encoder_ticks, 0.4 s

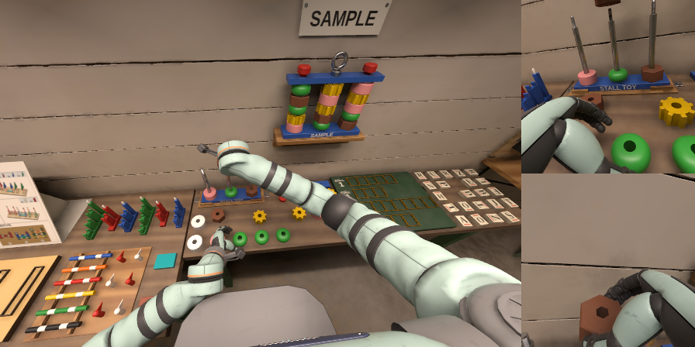R joints 55 9 -46 92 40 -106 138, 535 70 216, 29 49 -82, 87 -50 0, 43, tips 13 11 104, 18 67 106, 4 67 105. L joints 5 27 -55 125 4 -89 132, 330 57 46, 28 -50 -82, -87 -50 0, 61, tips 13 -2 105, 18 -75 105, 3 -76 105. Torso joints 353. Base. Head -6 46. Camera 89 -7 633, 67 -7 -74, -10 -99 0
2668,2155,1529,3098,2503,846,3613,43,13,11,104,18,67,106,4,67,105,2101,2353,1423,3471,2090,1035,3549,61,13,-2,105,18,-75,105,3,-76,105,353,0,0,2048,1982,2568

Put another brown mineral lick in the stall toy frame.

2635,2163,1486,3070,2443,928,3607,28,15,34,99,18,52,103,4,58,103,2122,2324,1399,3386,2051,1082,3568,61,13,-2,105,18,-76,105,3,-76,105,353,0,0,2048,1982,2568
